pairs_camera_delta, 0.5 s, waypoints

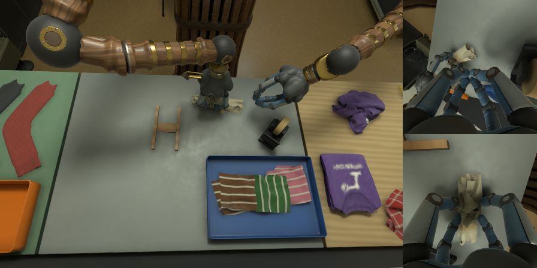R 44 -144 898, -6 38 92, 75 -60 29, 53, tips 0 -34 178, 41 6 177, 4 38 178, -35 -5 178. L 219 -135 813, -67 28 69, 74 25 62, 8, tips 0 14 179, 14 0 179, 0 -14 179, -14 0 179. Base. Camera 800, 7 -37 -93

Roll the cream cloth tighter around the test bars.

R: position x=+1 y=-2 z=-7 rotation rx=+0.3 ry=-0.2 rz=-0.5 grip=-21 thumb thumb_x=+0 thumb_y=+9 thumb_z=-3 index index_x=-11 index_y=-6 index_z=-3 middle middle_x=-4 middle_y=-12 middle_z=-4 ring ring_x=+11 ring_y=+5 ring_z=-3 | L: position x=+0 y=+0 z=+0 grip=-1 thumb thumb_x=+0 thumb_y=+0 thumb_z=+0 index index_x=+0 index_y=+0 index_z=+0 middle middle_x=+0 middle_y=+0 middle_z=+0 ring ring_x=+0 ring_y=+0 ring_z=+0 | base forward=+0 left=+0 turn_left=+0.0
